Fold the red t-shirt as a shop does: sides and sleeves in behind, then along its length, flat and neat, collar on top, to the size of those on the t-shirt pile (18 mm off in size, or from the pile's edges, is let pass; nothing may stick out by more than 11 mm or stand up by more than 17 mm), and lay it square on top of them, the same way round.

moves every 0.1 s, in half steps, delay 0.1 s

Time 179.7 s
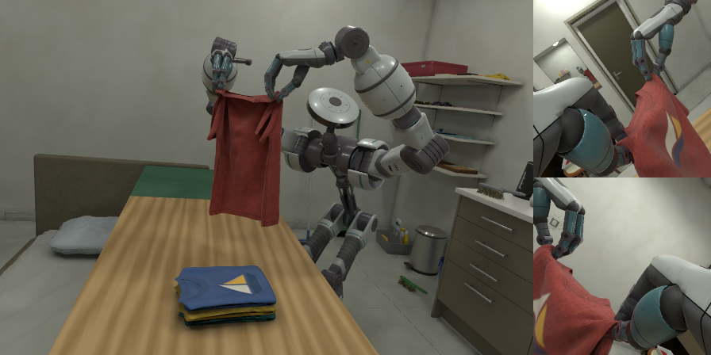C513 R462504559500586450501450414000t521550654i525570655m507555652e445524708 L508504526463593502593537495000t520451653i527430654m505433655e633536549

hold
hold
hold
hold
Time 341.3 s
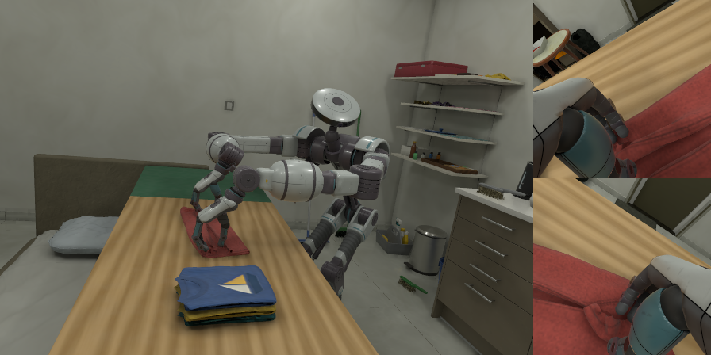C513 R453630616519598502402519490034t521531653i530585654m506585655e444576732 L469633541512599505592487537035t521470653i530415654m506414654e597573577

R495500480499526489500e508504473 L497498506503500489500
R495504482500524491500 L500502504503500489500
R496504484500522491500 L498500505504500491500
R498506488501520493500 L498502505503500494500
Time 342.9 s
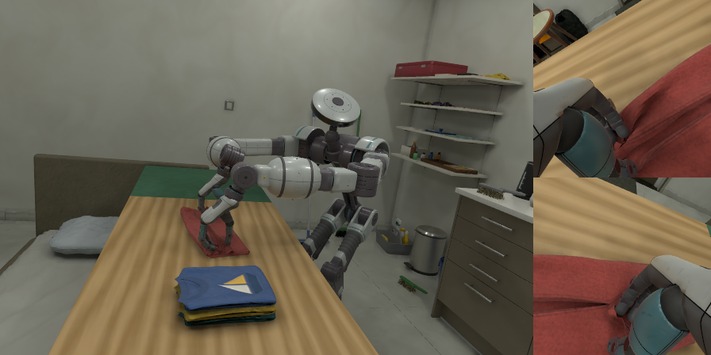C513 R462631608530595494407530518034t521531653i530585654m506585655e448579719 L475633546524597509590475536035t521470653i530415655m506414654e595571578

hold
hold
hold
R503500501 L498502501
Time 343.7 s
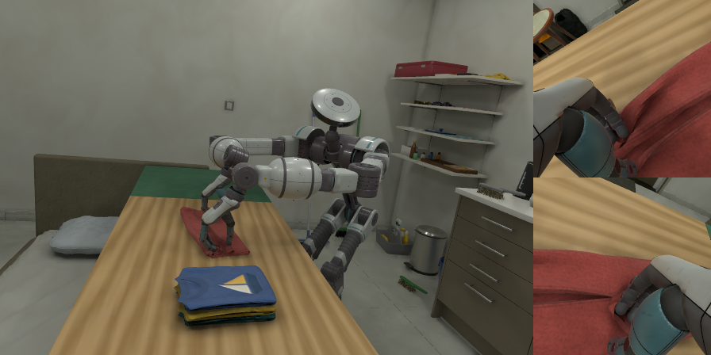C513 R465631607528596494406529518034t521531653i530585654m506585655e449578718 L475633546524597510590475536035t521470653i530415654m506414654e596572578

R514500501501500506500e502476492 L491500496
R514500501501500506500e503484489 L488502495
R515500498501500506500e502490492 L488502495
R515502498501498506500e502488492 L488500495
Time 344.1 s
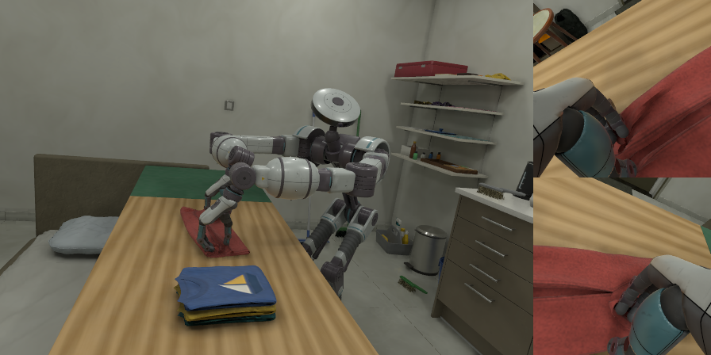C513 R468631608524597495405525519034t521531653i530585654m506585655e449574716 L473633545524597510590474536035t521470653i530415654m506414654e594572579

R516500500501496506500e504480491 L488500495
R514500501503496505500e503474494 L488498495
R513500502502496503500e503476494 L488498495
R511502503500496504500e501484497 L491502496
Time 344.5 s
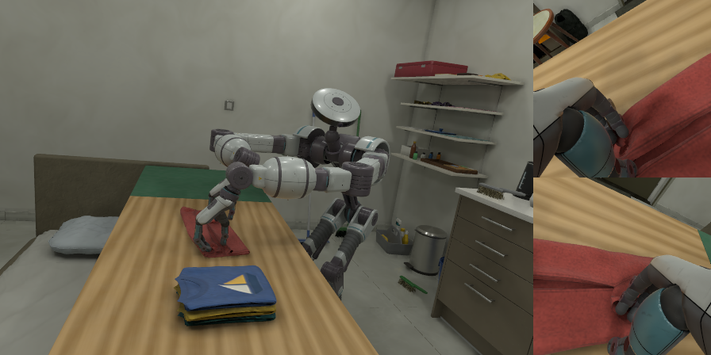C513 R471631608520598497404521517034t521531653i530585654m506585655e450570714 L471633544524597510590474536035t521470653i530415654m506414654e590572580

R510500501500496504500 L491502496
R508502502502496503500 L492500498
R507500501 L495498498
L497500499
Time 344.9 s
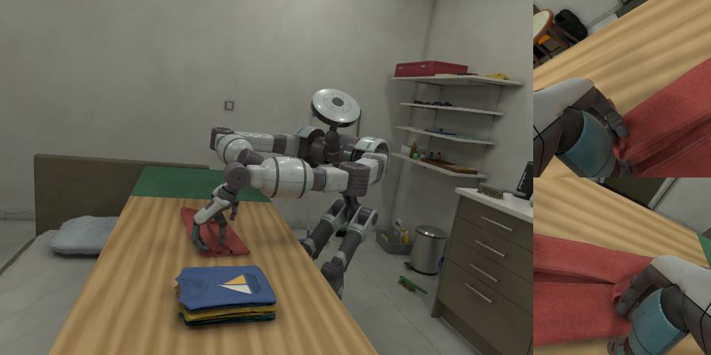C513 R473632608518598498403518514034t521531653i530585654m506585655e450568714 L469633543524597510590474536035t521470653i530415654m506414654e588572581

L499500498
hold
hold
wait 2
R500500500499500503500
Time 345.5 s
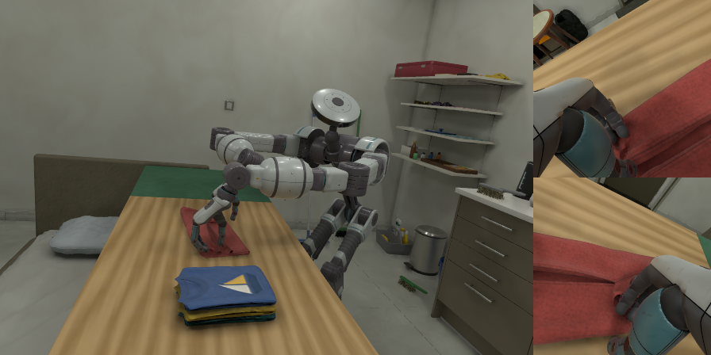C513 R473632608518598498403518514034t521531653i530585654m506585655e450568713 L469633543524597510590475536035t521470653i530415654m506414654e587572581

R503498501
R505496502500498504500 L496500498499500503500
R510492501500494504500 L495496498498500504500
R513490502501492506500e502480496 L497490499497500506500
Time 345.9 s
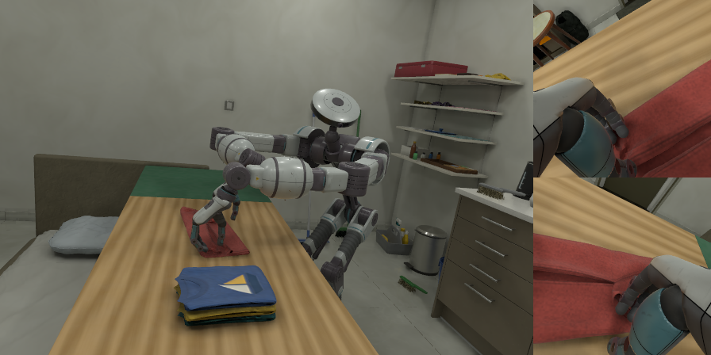C513 R473631608515599498402515513034t521531653i530585654m506585655e450567713 L468633543523597509590476536035t521470653i530415654m506414654e587572581

R511488503500492509500e504466495 L500484500498500508500
R508484502501490511500e506456494 L503478498498498508500
R505482502500488509500e505462497 L503476498498496508500
R503482501502486508500 L503476498498494508500
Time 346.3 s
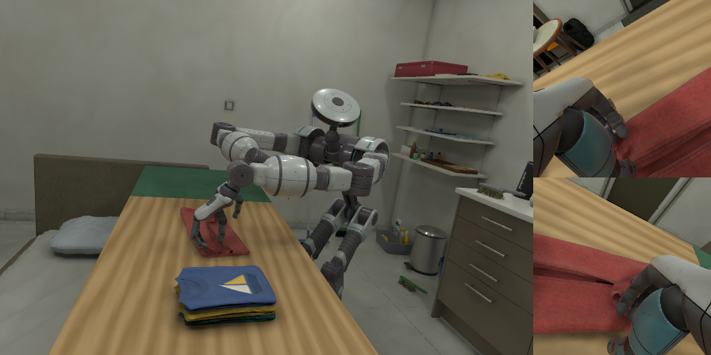C513 R475628609509600499401509506034t521531653i530585654m506585655e451562713 L468630542518598507591481538035t521470653i530415654m506414654e591571580

R498482501499486507500 L505480497497492506500
R497482499499486507500 L506482499497492506500
R496482500499486507500 L508482498497492506500
R496482500499488507500 L509480495497494506500e527486491
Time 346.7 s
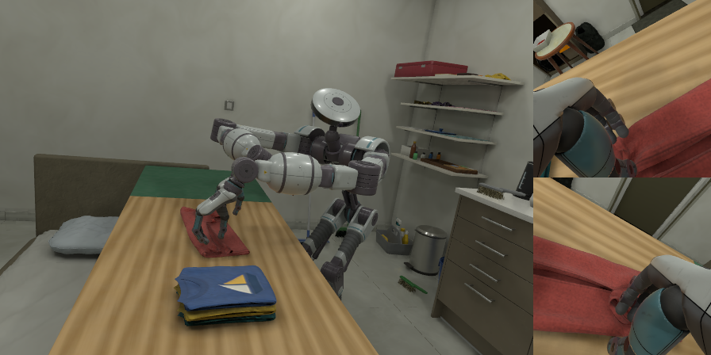C513 R475625609504600500400504496034t521531653i530585654m506585655e451557714 L469626542512599506589486543035t521470653i530415654m506414654e595569578

R494484501500490504500 L508482498497494506500e523486492
R492488502500490504500 L508486498498496505500e521490493
R493492499 L505494497499496503500
R497496499499496503500
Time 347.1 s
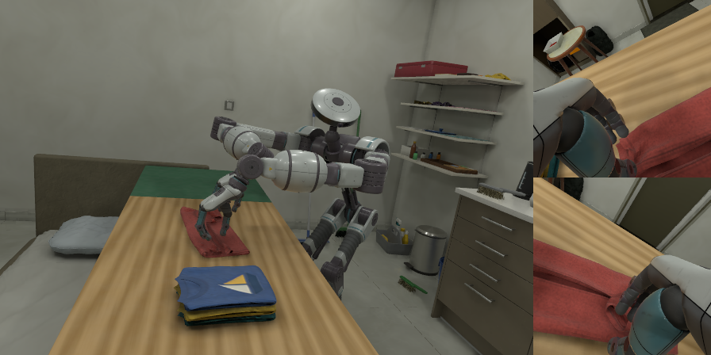C513 R473622609500600500401500489034t521531653i530585654m506585655e451555716 L470622541508600504588491546035t521470653i530415654m506414654e600567576

R499498498500498500500 L500498500
hold
hold
R496500505500496500500t500497500i500503500m500504500
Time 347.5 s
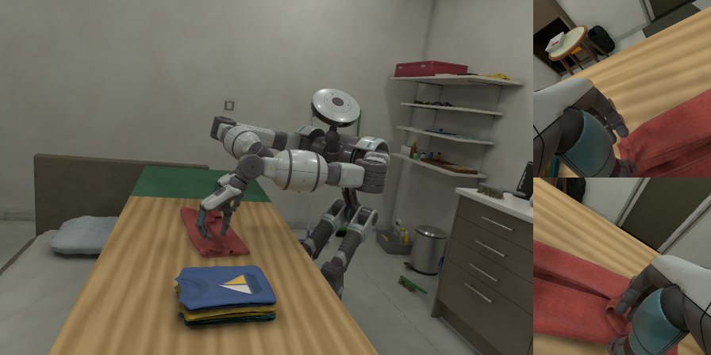C513 R473621609500600500401500488034t521531653i530585654m506585655e450555716 L470622541508600504588491547035t521470653i530415654m506414654e601567576

R491500508500490500500t500493500i500507500m500507500
R485500511501486497500t500490500i500509500m500510500
R483502514501484497500t500490500i500509500m500509500e490496531
R481504515501482497500
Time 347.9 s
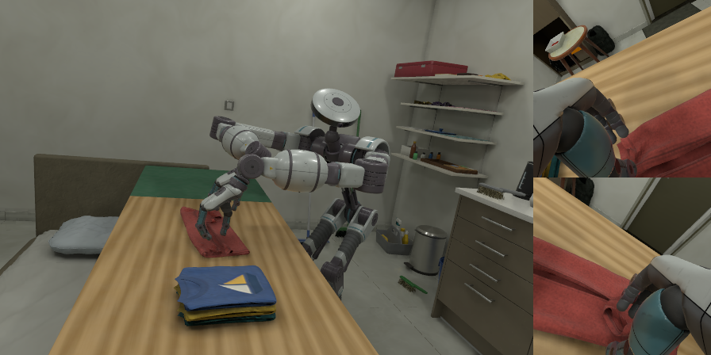C513 R471621610501600501402501480051t521523653i530594654m506594655e449555719 L470622541508600504588491547035t521470653i530415654m506414654e601567576

R481504515501478497500
R478504517500478496500
R476506518500476496500
R475508521500476496500
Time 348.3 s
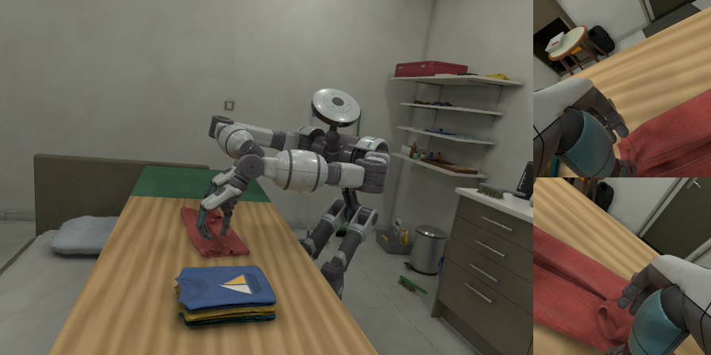C513 R467622614503600501406503466059t521518653i530598654m506598655e446555728 L471622541508600504588491547035t521470653i530415654m506414654e601567576

R478510522501476497500
R476512523501476497500e489506550
R475514521501478497500e492502546
R477516520501480497500
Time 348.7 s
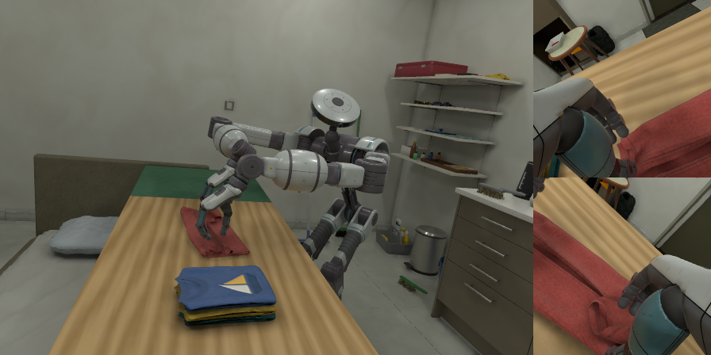C513 R462625618504600503414505450059t521518653i530598654m506598655e444557738 L470622541508600504588491547035t521470653i530415654m506414654e601567576

R482518517501480497500
R490524515502484499500
R494522510500486500500
R501522506500490500500
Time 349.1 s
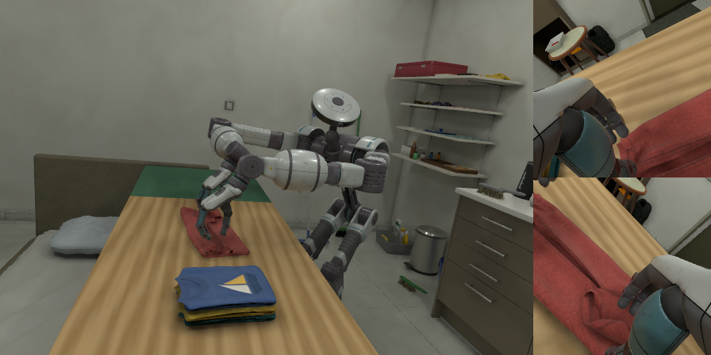C513 R459629621505600505421507440059t521518653i530598654m506598655e442559745 L470622541508600504588491547035t521470653i530415654m506414654e601567576

R503522505499492498500
R507514508
R510506510
R517500513
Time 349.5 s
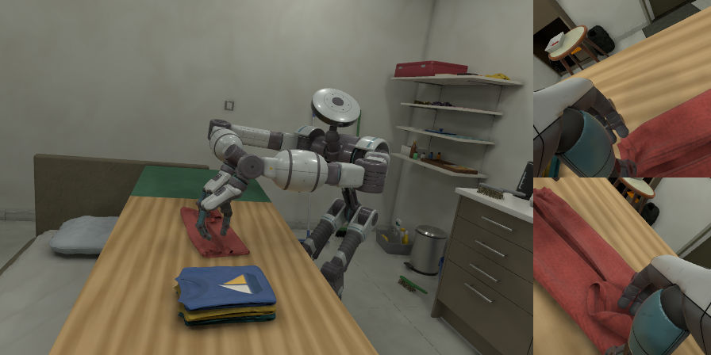C513 R460632623506600504424507436059t521518653i530598654m506598655e442562748 L470622541508600504588491547035t521470653i530415654m506414654e601567576

R522500515
R526502517e499496507
R528502521e500490509
R529500523e500492509
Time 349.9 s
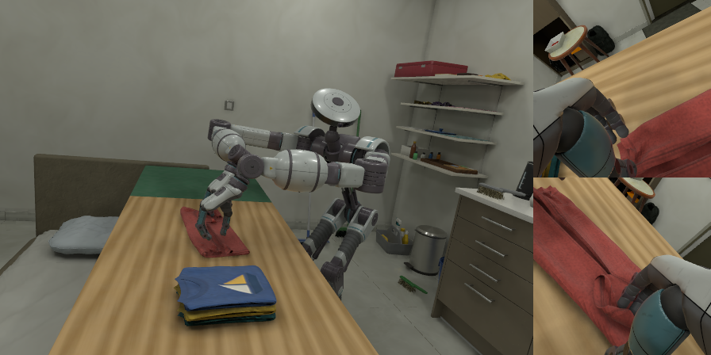C513 R464632626505600504424507436059t521518653i530598654m506598655e441562750 L470622541508600504588491547035t521470653i530415654m506414654e601567576

R532500523
R534504527
R534500527
R529492523501498502500
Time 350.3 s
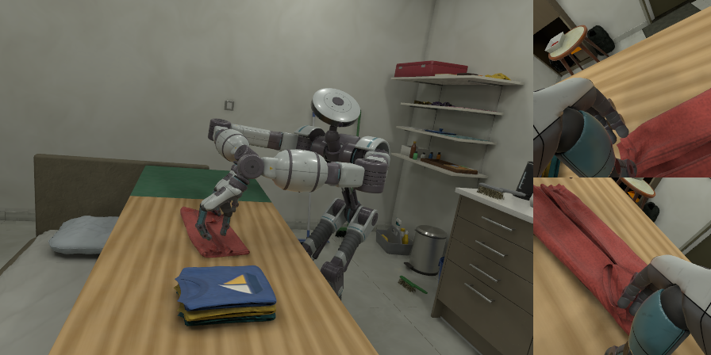C513 R471633631505600504424507436059t521518653i530598654m506598655e441561752 L470622541508600504588491547035t521470653i530415654m506414654e601566576

R525484516499494503500
R517476509499492503500
R507472505497492502500
R503472501497490502500
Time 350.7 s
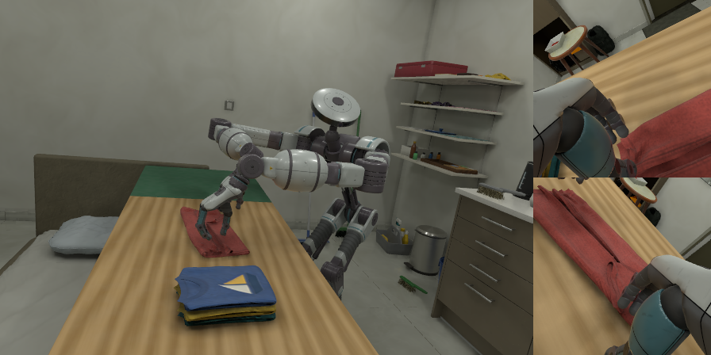C513 R475629634503600504426505433059t521518653i530598654m506598655e441561754 L470622541508600504588491547035t521470653i530415654m506414654e601566576

R501476497497490502500e501484511
R502478492499490503500
R501480490499490503500
R500482488498492501500
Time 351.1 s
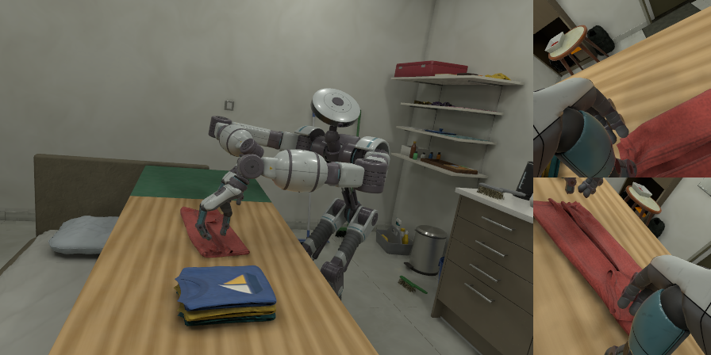C513 R476624634501600502431502428059t521518653i530598654m506598655e441558756 L470622541508600504588491547035t521470653i530415654m506414654e601567576

R499484489497492502500
R500486488
R501490490498494501500
R501494493
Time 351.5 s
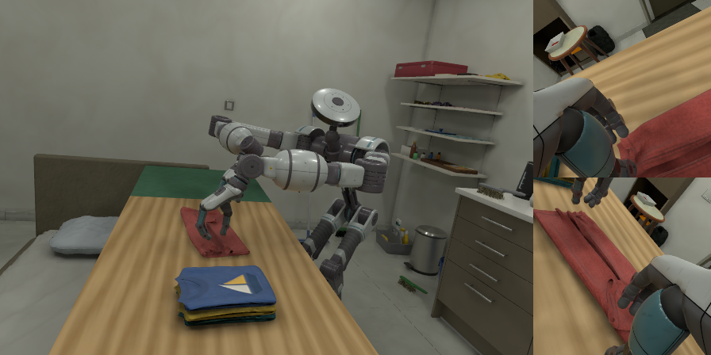C513 R476621631500600500435500424059t521518653i530598654m506598655e442557756 L470622541508600504588491547035t521470653i530415654m506414654e601567576

hold
hold
hold
B504500500
B516500500
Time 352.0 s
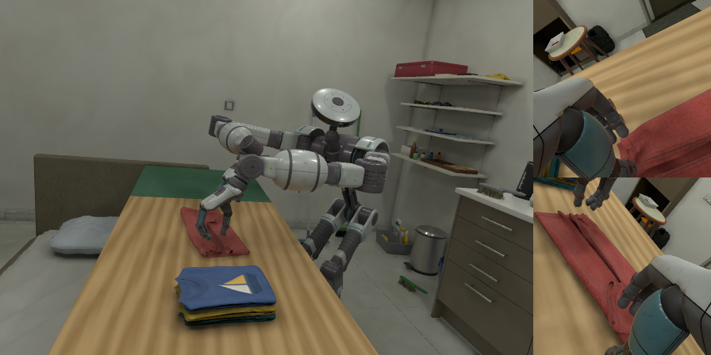C513 R475620631500600500436500423059t521518653i530598654m506598655e442557756 L470622541508600504588491547035t521470653i530415654m506414654e601567576

B528500500
B533500500
B525500500
hold
